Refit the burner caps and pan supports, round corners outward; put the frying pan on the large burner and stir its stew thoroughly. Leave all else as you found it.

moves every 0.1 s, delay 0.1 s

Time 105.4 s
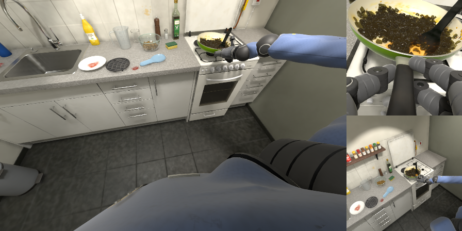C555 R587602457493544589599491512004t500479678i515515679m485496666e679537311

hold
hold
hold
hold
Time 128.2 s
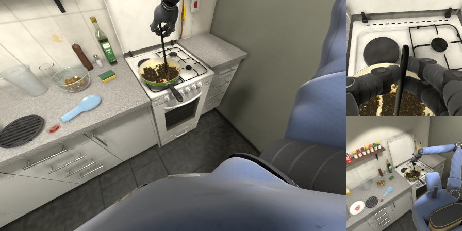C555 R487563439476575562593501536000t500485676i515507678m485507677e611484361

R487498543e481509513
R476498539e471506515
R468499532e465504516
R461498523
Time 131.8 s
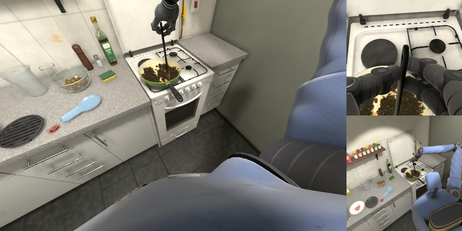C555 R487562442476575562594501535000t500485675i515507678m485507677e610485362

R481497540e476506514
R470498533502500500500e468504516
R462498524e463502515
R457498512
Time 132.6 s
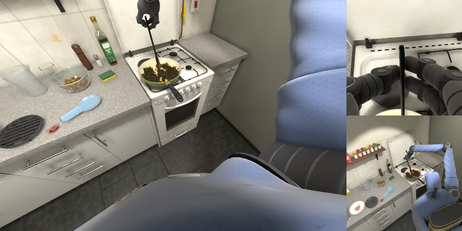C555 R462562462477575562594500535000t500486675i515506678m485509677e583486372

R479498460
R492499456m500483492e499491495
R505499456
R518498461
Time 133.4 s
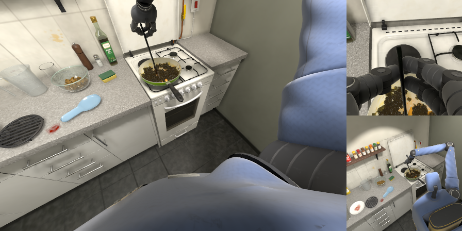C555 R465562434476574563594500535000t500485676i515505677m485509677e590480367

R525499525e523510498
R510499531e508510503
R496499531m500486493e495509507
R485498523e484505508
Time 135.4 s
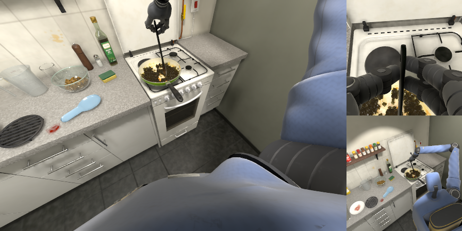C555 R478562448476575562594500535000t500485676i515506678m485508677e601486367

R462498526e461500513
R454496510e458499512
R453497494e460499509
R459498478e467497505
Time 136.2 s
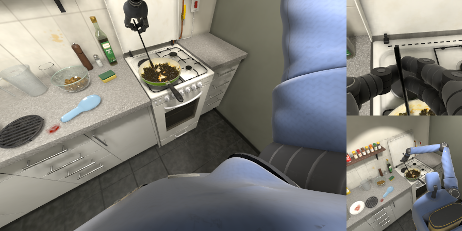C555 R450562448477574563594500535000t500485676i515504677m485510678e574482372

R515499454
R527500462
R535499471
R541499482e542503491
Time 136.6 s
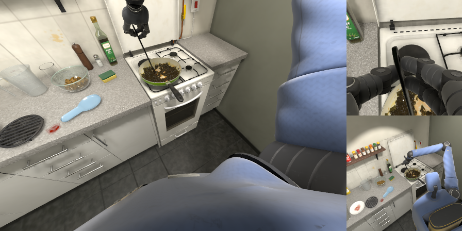C555 R456562429476574563594499535000t500485676i515503677m485510678e581478369

R543500492e545506490
R543499504e545511491
R539499512e540515493
R522500509e524511496
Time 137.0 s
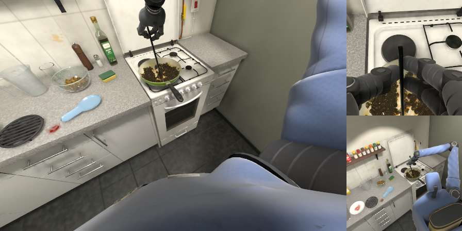C555 R475562425476574563594500535000t500485676i515505677m485508677e600480364

R506499503i500478488m500487493
hold
hold
hold
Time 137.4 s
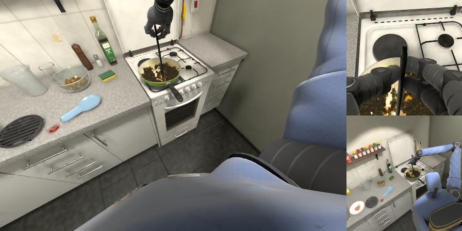C555 R480562428476574562594501535000t500485676i515506678m485507677e606482362

hold
R500499498
hold
hold
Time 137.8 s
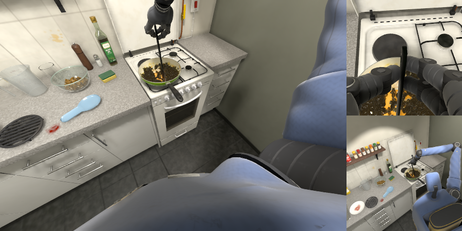C555 R481562428476574562594500535000t500485676i515506678m485507677e606482363

hold
hold
hold
hold
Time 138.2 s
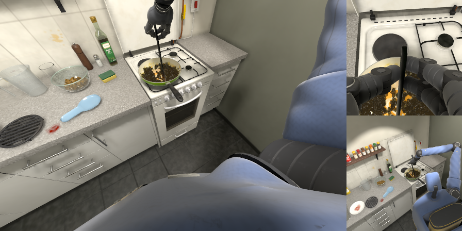C555 R481562428476574563594500535000t500485676i515506678m485507677e606482363

hold
hold
hold
Rt500521490i500477487
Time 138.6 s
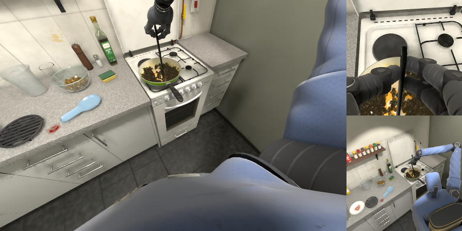C555 R481562428476574562594500535000t500485676i515506678m485507677e606482363

hold
hold
hold
hold
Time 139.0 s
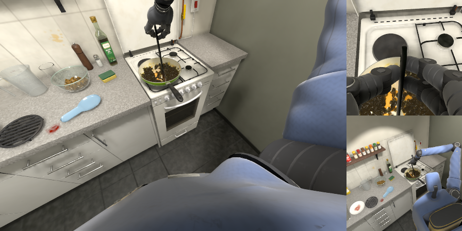C555 R481562428476574562594500535000t500485676i515506678m485507677e606482363

hold
hold
hold
hold
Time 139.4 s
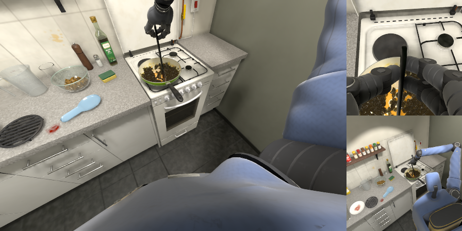C555 R481562428477574562594500535000t500485676i515506678m485507677e606482363

hold
hold
hold
hold
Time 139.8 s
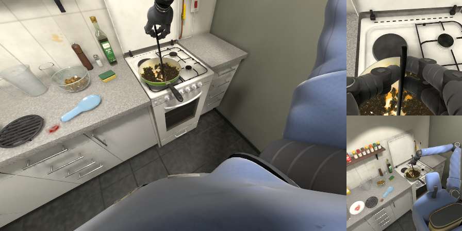C555 R481562428477574562594500535000t500485676i515506678m485507677e606482363

hold
hold
hold
hold
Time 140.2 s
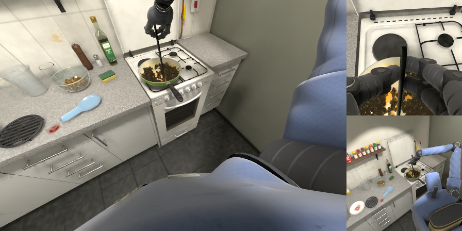C555 R481562428477574562594500535000t500485676i515506678m485507677e606482363

hold
hold
hold
hold
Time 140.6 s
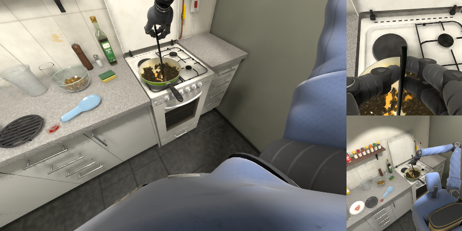C555 R481562428477574562594500535000t500485676i515506678m485507677e606482363

hold
hold
hold
hold
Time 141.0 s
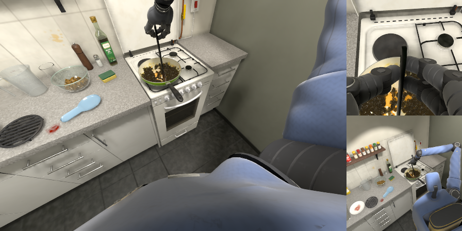C555 R481562428477574562594500535000t500485676i515506678m485507677e606482363

hold
hold
hold
hold
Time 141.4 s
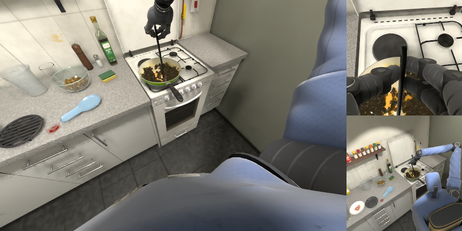C555 R481562428477574562594500535000t500485676i515506678m485507677e606482363

R513498513i500476487m500487494
R526498528501499499500
R527498538
R518498542e512513501
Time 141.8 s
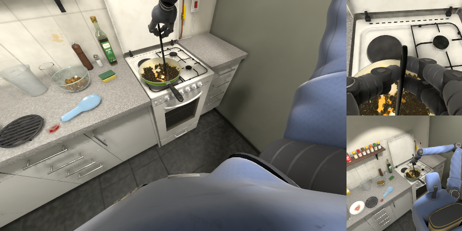C555 R487562434477574563594500535000t500485676i515506678m485507677e612485362

R507498543i500474485m500489494e500509505
R497497542e491508509
R485498539
R474498533
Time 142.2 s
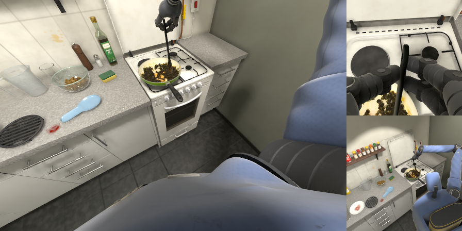C555 R491562453477575562593500536000t500485676i515507678m485507677e611489364

R464498526
R458498518
R453498508
R450498498e456497511
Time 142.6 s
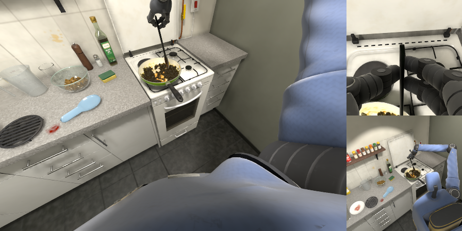C555 R477562466477575562593499536000t500485676i515506678m485508677e595490370

R451498488e458494507
R453498480
R457498472t500520491i500478487m500485494
R464499466
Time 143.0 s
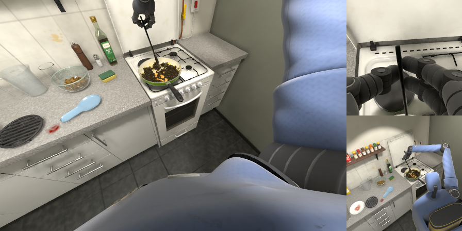C555 R456562463477575562593499536000t500485676i515504677m485510677e577486374

R473499460
R482498457t500521490m500483492
R493498455t500522490i500481489m500482492
R502499455e505492495
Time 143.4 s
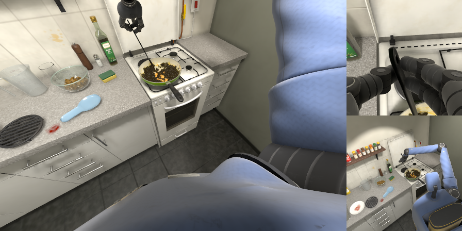C555 R444562446477574563593499536000t500484676i515503676m485511678e568483373

R514500459e514492494
R523499464
R532499471
R539500478
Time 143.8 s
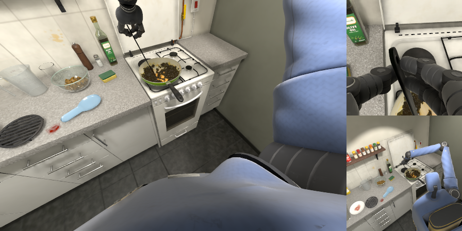C555 R449562429476573564593499536000t500484676i515503676m485510678e574479370

R544499487
R547499495e548507491
R548500505e549511490
R546499514e548516491
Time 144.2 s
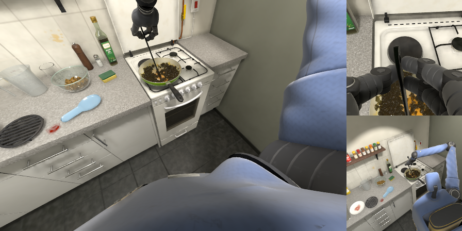C555 R468562422476574563593499536000t500484676i515504676m485508677e594480366

R542500524i500478488m500487493e543519492
R536499531e535519494
R528498537e526517496
R519497540
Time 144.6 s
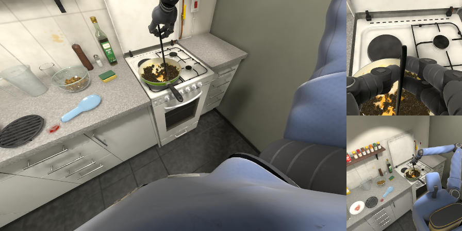C555 R487562432476574563593500536000t500485676i515506677m485507677e612487362

R508498541m500489495
R498498542
R487498540i500475486
R478499535e473502514
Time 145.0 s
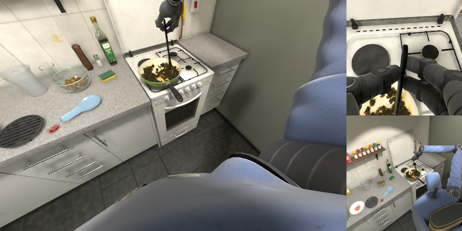C555 R491562451476575562593500536000t500485676i515507678m485507677e613491364

R468498528
R460498521
R454499513
R451498504
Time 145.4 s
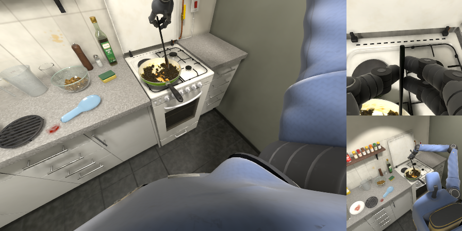C555 R479562465477575562593499536000t500485676i515506677m485508677e598491370

R450498493i500477487m500486494
R451498484e460495506
R455498475
R460498468
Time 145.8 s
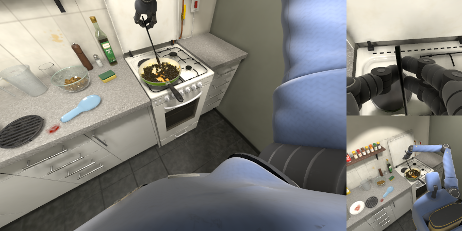C555 R458562464477575562593499536000t500485676i515504677m485509677e579489374

R469499462
R478499458i500480488m500484492
R488500456
R496499458
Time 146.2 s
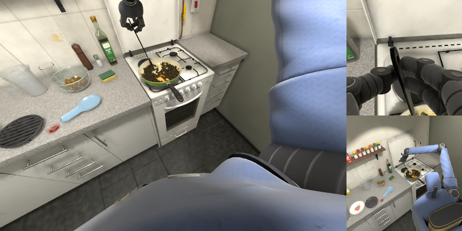C555 R444562449477574563593499536000t500484677i515503676m485510678e569485374

R499498474t500522489i500482489
R500499491
Re500500500
hold
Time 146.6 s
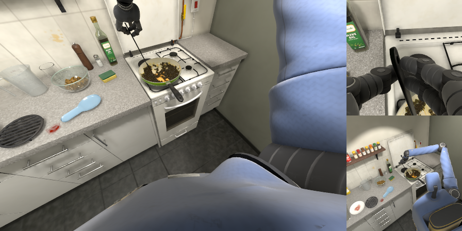C555 R443562437477574563593499536000t500484676i515503676m485510678e569483373

hold
hold
hold
hold
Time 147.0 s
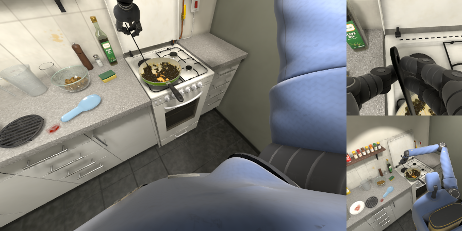C555 R443562437477574563593499536000t500484676i515503676m485510678e569482373

hold
Ri500482490m500483492
hold
hold
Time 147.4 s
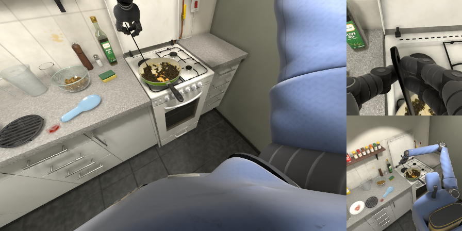C555 R443562437477574563593499536000t500484676i515503676m485510677e569482373

hold
hold
hold
hold
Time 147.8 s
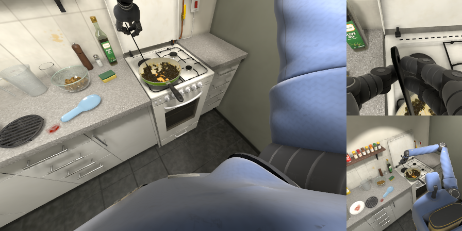C555 R443562437477574563593499536000t500484676i515503676m485510677e569482373

hold
hold
hold
Rt500523489i500483491
